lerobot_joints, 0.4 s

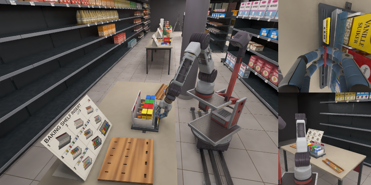R joints -14 34 110 -39 30 85, 873 68 47, 28 -25 -93, 74 -56 37, 0, tips 18 -6 147, 18 9 147, -18 7 147, -18 -8 146. Torso joints 368. Base. Camera 1408 766 747, -41 -77 -49, -87 48 -4
{"j1.pos": -14.4, "j2.pos": 33.7, "j3.pos": 109.9, "j4.pos": -38.7, "j5.pos": 29.7, "j6.pos": 84.6, "grip.pos": 0, "thumb_x.pos": 18.4, "thumb_y.pos": -6.0, "thumb_z.pos": 146.9, "index_x.pos": 18.4, "index_y.pos": 9.0, "index_z.pos": 146.9, "middle_x.pos": -18.4, "middle_y.pos": 7.2, "middle_z.pos": 147.2, "ring_x.pos": -18.4, "ring_y.pos": -7.9, "ring_z.pos": 146.2, "t1.pos": 368.4, "forward.pos": 0.0, "left.pos": 0.0, "turn_left.pos": 0.0}

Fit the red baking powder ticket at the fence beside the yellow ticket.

{"j1.pos": -15.4, "j2.pos": 33.8, "j3.pos": 111.7, "j4.pos": -48.0, "j5.pos": 28.5, "j6.pos": 95.9, "grip.pos": 1, "thumb_x.pos": 18.4, "thumb_y.pos": -7.1, "thumb_z.pos": 146.9, "index_x.pos": 18.4, "index_y.pos": 10.2, "index_z.pos": 146.9, "middle_x.pos": -18.4, "middle_y.pos": 8.5, "middle_z.pos": 147.2, "ring_x.pos": -18.4, "ring_y.pos": -8.9, "ring_z.pos": 146.2, "t1.pos": 368.4, "forward.pos": 0.1, "left.pos": 0.2, "turn_left.pos": 0.0}
